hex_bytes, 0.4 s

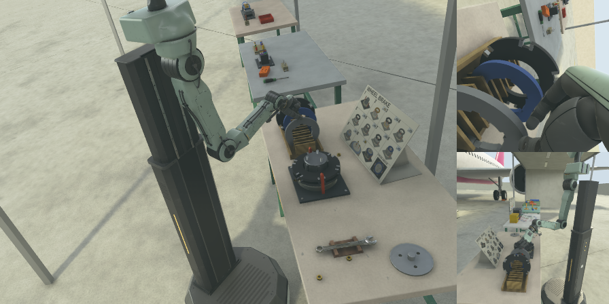R 181 953 1616, 64 77 7, -8 -3 100, 3, tips 20 40 148, 22 72 149, 8 52 88, -13 48 79. Base. Camera 1156, -11 56 82, 98 19 0

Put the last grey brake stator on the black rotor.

89B7F98B1800800800EB27F37888227E087C82A7FB7FF8288007FA827800800800
